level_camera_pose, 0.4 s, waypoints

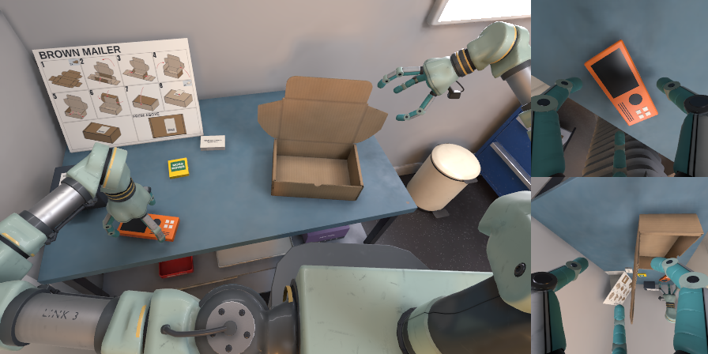R 372 504 647, -63 76 18, -50 -22 -84, 100, tips 0 -58 147, 50 29 147, -50 29 147. L -284 693 347, 1 100 0, 11 0 99, 116, tips 0 66 146, 57 -33 147, -57 -33 146. Base. Camera 1544, 4 81 59, 100 -4 0
R593626412437576518450478416100t500500500i500500500m500500500 L429673337501600500511500599116t500500500i500500500m500500500 B500500500

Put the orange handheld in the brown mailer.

R593626412437576518450478416101t500499500 L429674337500600500511500599116t500499500i500500499
